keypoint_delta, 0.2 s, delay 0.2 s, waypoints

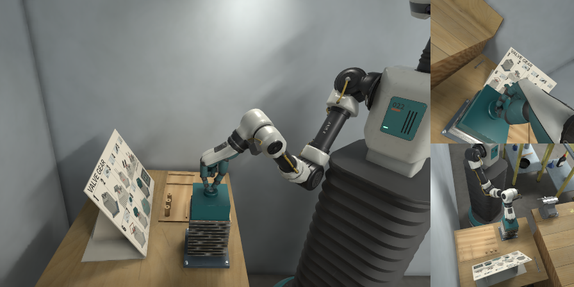R 25 452 656, -4 100 -3, -100 -4 -6, 0, tips 11 39 125, 22 56 126, 7 44 69, -10 42 62, -22 41 56. Base. Camera 698, 3 43 90, 100 -8 0

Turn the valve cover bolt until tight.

R499501499501501501501501501t500503499i500497498m500500499r500500499l500500499 B500500500
